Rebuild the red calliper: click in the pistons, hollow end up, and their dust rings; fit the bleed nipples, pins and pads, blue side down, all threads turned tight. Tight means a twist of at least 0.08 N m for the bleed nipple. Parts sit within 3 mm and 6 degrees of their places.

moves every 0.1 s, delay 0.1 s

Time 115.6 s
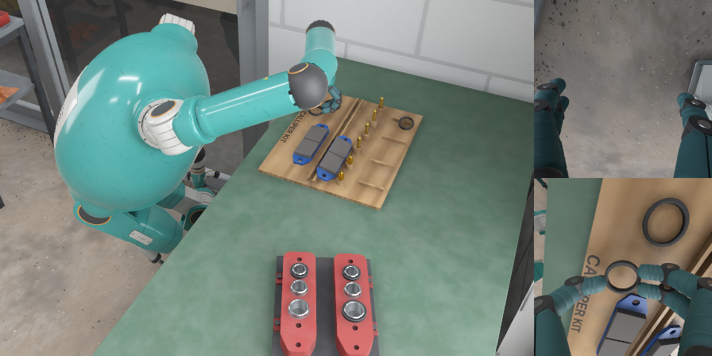C543 R530727567500600500600500494032t500473629i512523630m488523631e516659494 L432893650501600500506500400126t500575645i512426647m488426647e409765666

R503468440e478490446
R503476433e474495443
R503486432e473503445
R504493432e471508448
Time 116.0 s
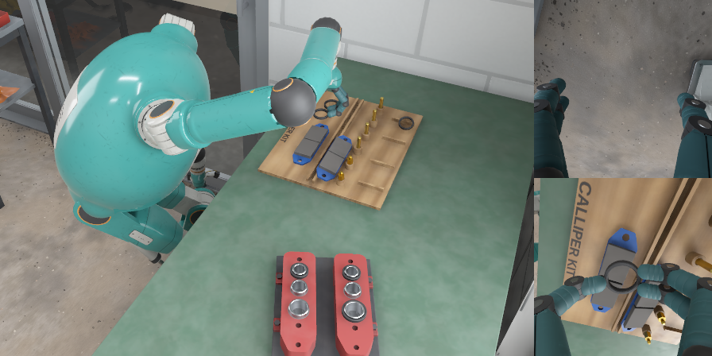C543 R531714543500600501600500494032t500473629i512523630m488523631e507655472 L432893650501600500506500400126t500575645i512426647m488426647e409765666

R504496432
R503497433
R503498433
R504499433
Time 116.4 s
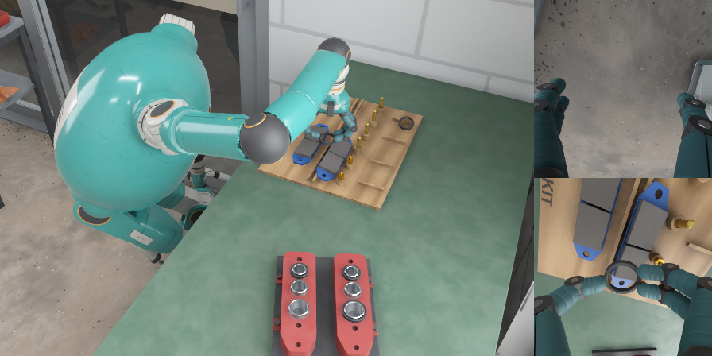C543 R532712514500600501600500494032t500473629i512523630m488523631e493660450 L432893650501600500506500400126t500575645i512426647m488426647e409765666

R504500432
R504500432498500500500
R503501433
R504502433
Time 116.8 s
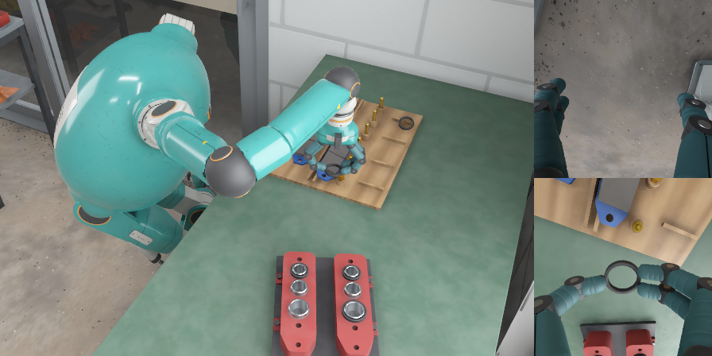C543 R534712485500600501600500495032t500473629i512523630m488523631e478667437 L432893650501600500506500400126t500575645i512426647m488426647e409765666

R504502432
R503503432
R503503433
R504504433
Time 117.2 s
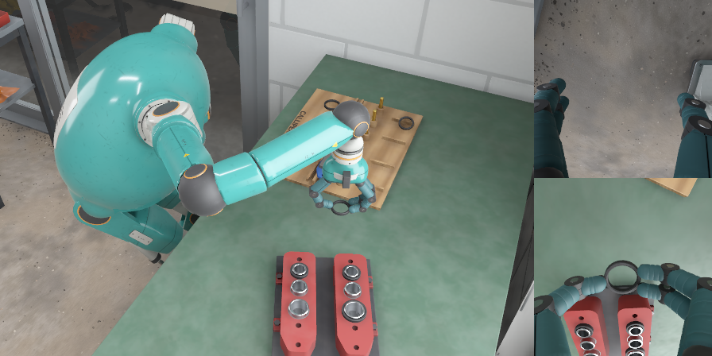C543 R535713456500600500600500494032t500473629i512523630m488523631e467672431 L432893650501600500506500400126t500575645i512426647m488426647e409765666

R504504433
R503505435499500500500
R503505440
R502508455499500500500
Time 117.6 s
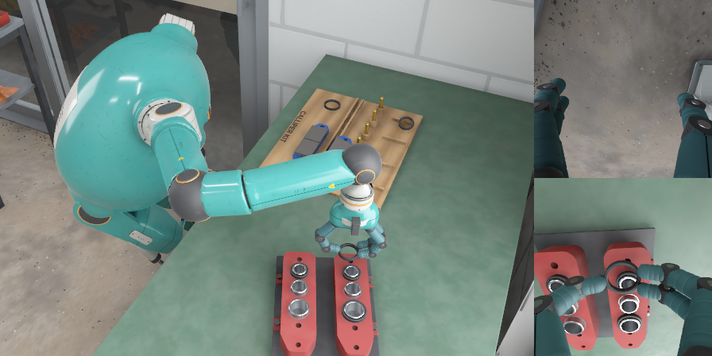C543 R536714427500600501600500494032t500473629i512523630m488523631e464673429 L432893650501600500506500400126t500575645i512426647m488426647e409765666

R502511472
R502508487
R501503496499500500500
hold
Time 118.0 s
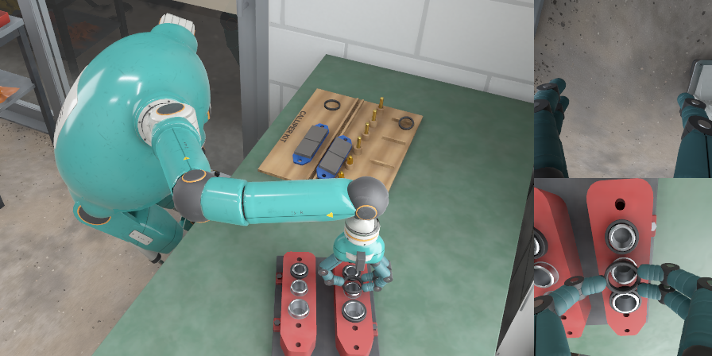C543 R536718413500600500600500494032t500473629i512523630m488523631e465674430 L432893650501600500506500400126t500575645i512426647m488426647e409765666

hold
hold
hold
R501500501
hold
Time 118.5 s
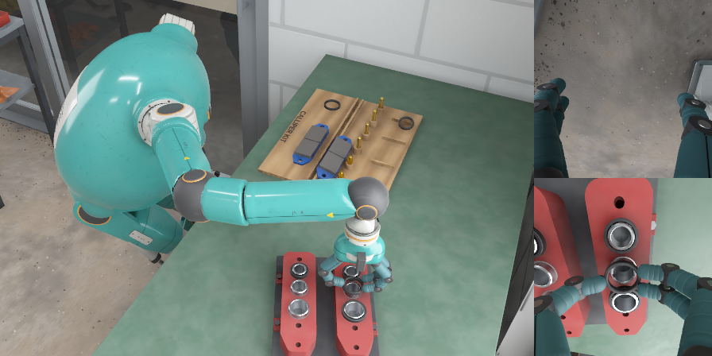C543 R536718413500600500600500494032t500473629i512523630m488523631e465674430 L432893650501600500506500400126t500575645i512426647m488426647e409765666

hold
hold
R500495492
R499491481
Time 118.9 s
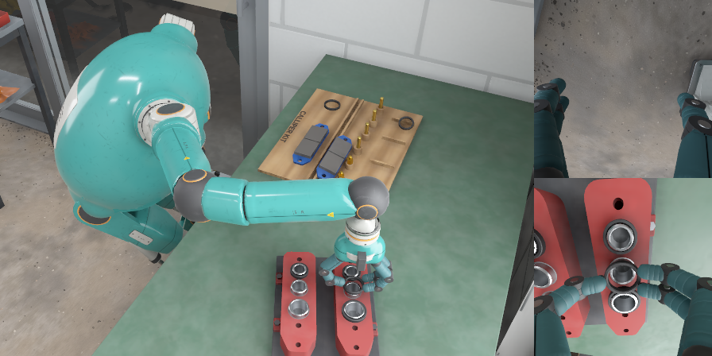C543 R537718413500600500600500494032t500473629i512523630m488523631e465674430 L432893650501600500506500400126t500575645i512426647m488426647e409765666

R498493465
R497497453
R497501455
R498504466500500501500
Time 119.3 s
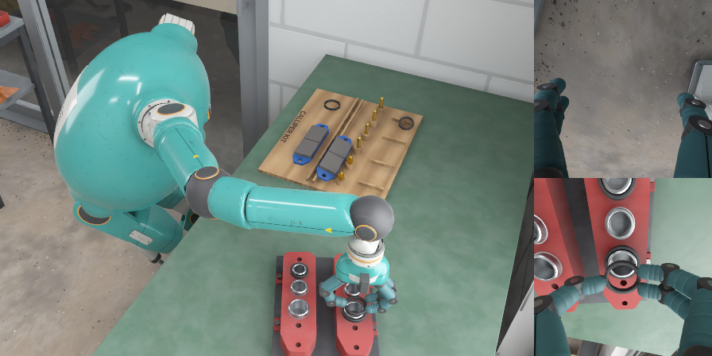C543 R536715397500600500600500494032t500473629i512523630m488523631e471674432 L432893650501600500506500400126t500575645i512426647m488426647e409765666

R499509481
R500513492
R499509497
hold
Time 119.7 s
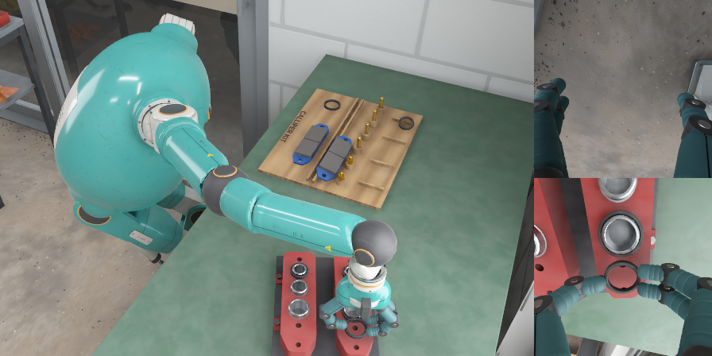C543 R535719390500600500600501494032t500473629i512523630m488523631e478675434 L432893650501600500506500400126t500575645i512426647m488426647e409765666

R500500501
hold
hold
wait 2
R500500499
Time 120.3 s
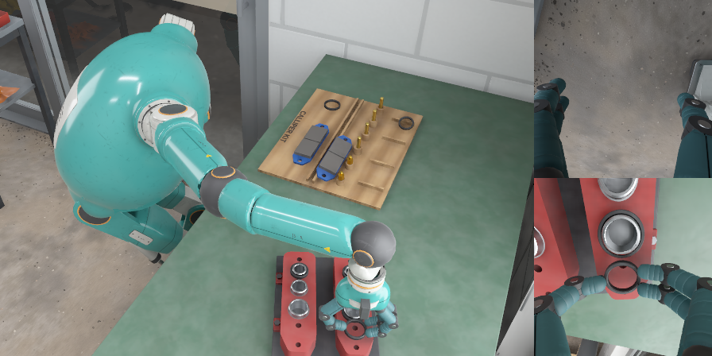C543 R535720390500600500600500494032t500473629i512523630m488523631e477675434 L432893650501600500506500400126t500575645i512426647m488426647e409765666

hold
hold
hold
R500501500t500502500i500498500m500497498
R500502500
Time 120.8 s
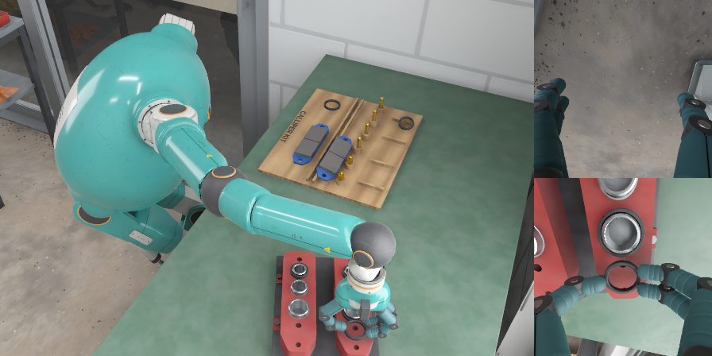C543 R535720389500600500600500494032t500473629i512523630m488523631e477675434 L432893650501600500506500400126t500575645i512426647m488426647e409765666

R500504500
R500504500
R500504500
R500504500
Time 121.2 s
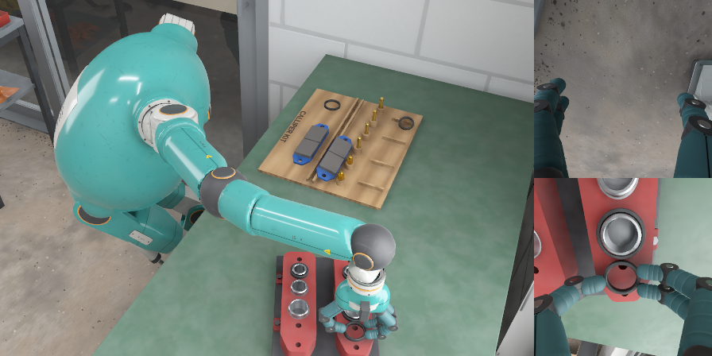C543 R535721389500600500600500494032t500473630i512522631m488522630e477676433 L432893650501600500506500400126t500575645i512426647m488426647e409765666

R500504500
R500500500
hold
hold
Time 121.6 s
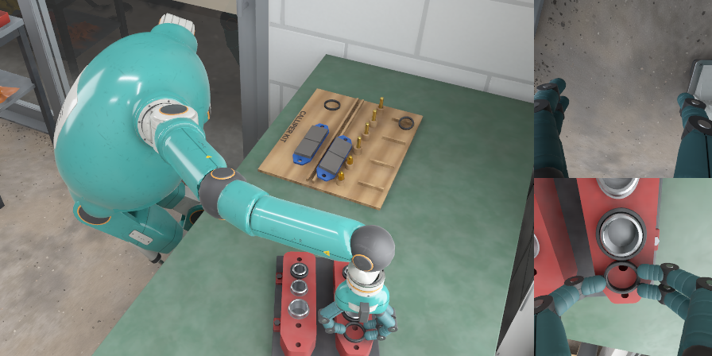C543 R535722389500600500600500494032t500473630i512523631m488522630e476676433 L432893650501600500506500400126t500575645i512426647m488426647e409765666

hold
hold
hold
R500499500
R500498500t500501500i500499500m500499500
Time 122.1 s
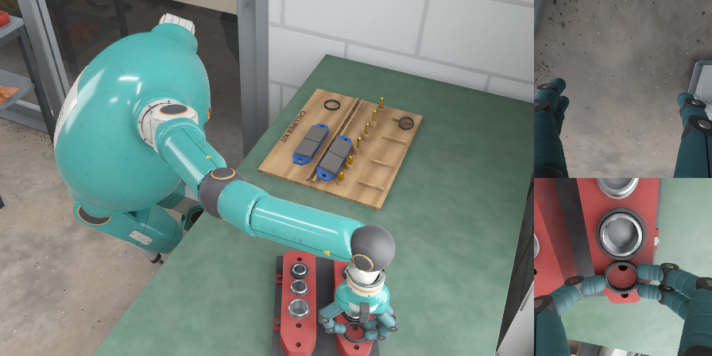C543 R535722389500600500600500494032t500473630i512523631m488522630e476676433 L432893650501600500506500400126t500575645i512426647m488426647e409765666

R500497500t500499500i500501500m500501500
Rt500498500i500502500m500502500
R500498500t500496500i500504500m500504500
R500497500t500495500i500508500m500507501
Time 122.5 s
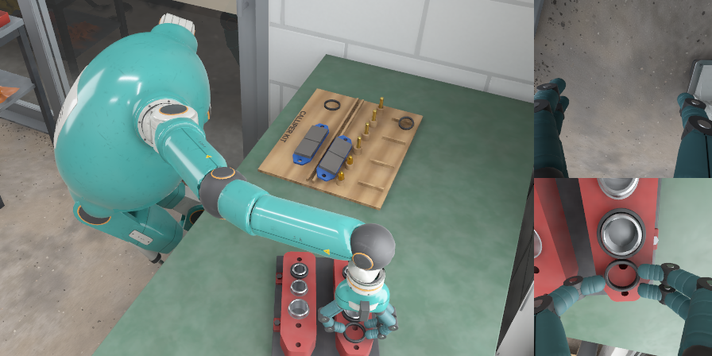C543 R535721389500600500600500494035t500472630i512524631m488524630e477676433 L432893650501600500506500400126t500575645i512426647m488426647e409765666

R500494499
R500491498t500498499m500505500
R500490498
R500490498499500499500m500501500
